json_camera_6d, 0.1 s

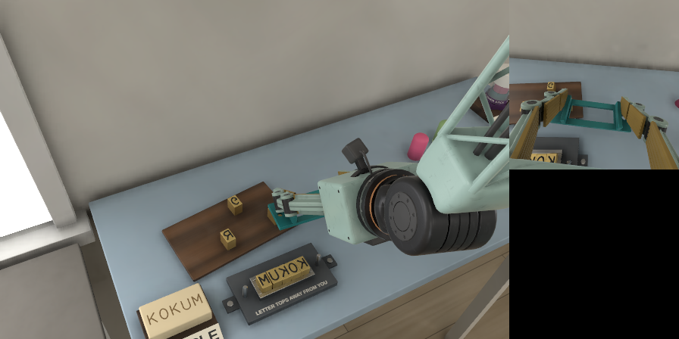R 107 34 823, -27 -4 96, 94 -25 25, 116. Camera 717, 3 -68 -73
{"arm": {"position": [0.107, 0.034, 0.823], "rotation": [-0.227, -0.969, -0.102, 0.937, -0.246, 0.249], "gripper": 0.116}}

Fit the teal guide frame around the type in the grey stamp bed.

{"arm": {"position": [0.078, 0.074, 0.785], "rotation": [-0.250, -0.962, -0.107, 0.920, -0.270, 0.283], "gripper": 0.106}}
